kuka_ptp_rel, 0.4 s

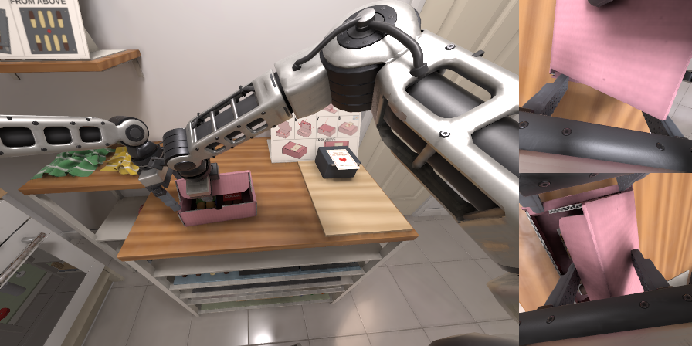R joints 109 -6 -122 85 84 -59 5, 489 72 106, 45 -1 -89, 89 0 45, 69. L joints 103 36 -121 86 113 -60 -49, 500 161 81, 0 -21 -98, -100 -1 0, 98. Torso joints 446. Base. Head -10 42. Camera 121 -15 466, 73 -13 -67, -17 -98 0

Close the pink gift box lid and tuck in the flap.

R: PTP_REL {A1 -0.74, A2 2.08, A3 4.00, A4 -0.26, A5 7.70, A6 -3.44, A7 -6.24}
R: GRIP(83.4)
L: PTP_REL {A1 0.08, A2 0.04, A3 -0.03, A4 0.16, A5 -0.07, A6 0.04, A7 0.13}
L: GRIP(98.1)
